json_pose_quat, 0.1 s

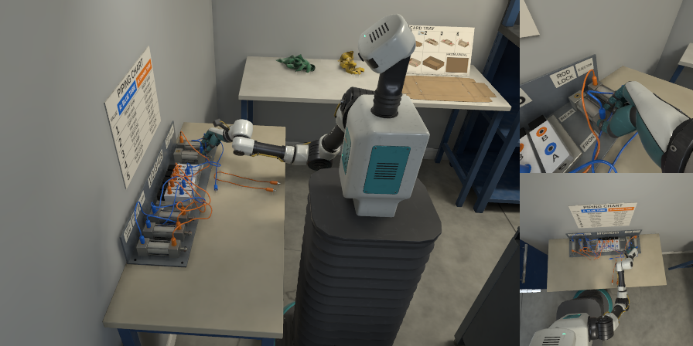R 560 -446 927, 61 18 -77, 39 -92 10, 11, tips 15 28 124, 15 65 126, 6 43 76, -10 40 65, -21 39 59. Base. Camera 283 905 1864, 2 -79 -61, -100 -4 2
{"arm": {"position": [0.560, -0.446, 0.927], "rotation": [0.022, -0.920, -0.204, -0.335], "gripper": 0.011, "thumb": [0.015, 0.028, 0.124], "index": [0.015, 0.065, 0.126], "middle": [0.006, 0.043, 0.076], "ring": [-0.010, 0.040, 0.065], "little": [-0.021, 0.039, 0.059]}, "base": [0.000, 0.000, 0.000]}

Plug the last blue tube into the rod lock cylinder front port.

{"arm": {"position": [0.560, -0.446, 0.926], "thumb": [0.015, 0.029, 0.124], "index": [0.015, 0.065, 0.125], "middle": [0.006, 0.044, 0.077], "ring": [-0.010, 0.040, 0.066], "little": [-0.021, 0.039, 0.060]}}
